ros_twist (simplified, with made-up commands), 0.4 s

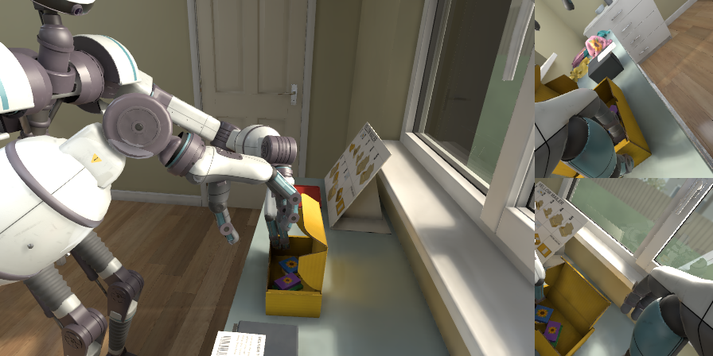R 718 -228 1060, 20 12 -97, 84 48 24, 71, tips 21 12 154, 30 104 155, 6 104 155. L 701 41 852, 16 3 -99, -20 98 -1, 4, tips 22 -48 152, 29 -72 154, 5 -73 154. Base. Camera 858 -682 1346, -24 89 -39, 96 27 1

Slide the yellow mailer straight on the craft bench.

right_twist: {linear: {x: 0.000, y: 0.000, z: 0.000}, angular: {x: 0.00, y: 0.00, z: 0.00}}
right_gripper: {position: 0.072}
right_thumb: {thumb_x: 0.000, thumb_y: 0.000, thumb_z: 0.000}
right_index: {index_x: 0.000, index_y: 0.000, index_z: 0.000}
right_middle: {middle_x: 0.000, middle_y: 0.000, middle_z: 0.000}
left_twist: {linear: {x: 0.024, y: 0.036, z: 0.000}, angular: {x: 0.01, y: 0.01, z: -0.20}}
left_gripper: {position: 0.000}
left_thumb: {thumb_x: 0.000, thumb_y: 0.000, thumb_z: 0.000}
left_index: {index_x: 0.000, index_y: 0.000, index_z: 0.000}
left_middle: {middle_x: 0.000, middle_y: 0.000, middle_z: 0.000}
cmd_vel: {linear: {x: 0.000, y: 0.000}, angular: {z: 0.000}}
